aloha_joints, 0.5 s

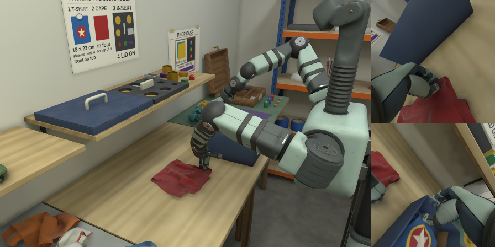R joints 147 32 31 112 40 0 -20, 537 -220 201, 0 0 -100, 100 1 0, 28, tips 13 19 104, 18 60 105, 4 60 105, -11 60 102. L joints 107 -3 36 79 1 -14 -65, 513 -90 11, 0 0 -100, -27 96 0, 0, tips 14 -37 102, 17 -48 104, 3 -47 104, -10 -45 102. Torso joints 689. Base. Camera 56 915 693, 45 -81 -39, -88 -48 0
[1.867, -0.058, 0.635, 1.377, 0.013, -0.236, -1.136, 0.00, 0.014, -0.037, 0.102, 0.017, -0.048, 0.104, 0.003, -0.047, 0.104, -0.010, -0.045, 0.102, 2.573, 0.560, 0.543, 1.955, 0.691, -0.005, -0.344, 0.35, 0.013, 0.019, 0.104, 0.018, 0.060, 0.105, 0.004, 0.060, 0.105, -0.011, 0.060, 0.102, 0.689, 0.000, 0.000, 0.000]

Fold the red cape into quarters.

[1.897, -0.055, 0.638, 1.388, 0.020, -0.260, -1.130, 0.00, 0.014, -0.046, 0.098, 0.017, -0.042, 0.102, 0.003, -0.046, 0.103, -0.010, -0.045, 0.102, 2.574, 0.546, 0.548, 1.966, 0.712, 0.005, -0.294, 0.35, 0.013, 0.019, 0.104, 0.018, 0.060, 0.105, 0.004, 0.060, 0.105, -0.011, 0.060, 0.102, 0.689, 0.000, 0.000, 0.000]
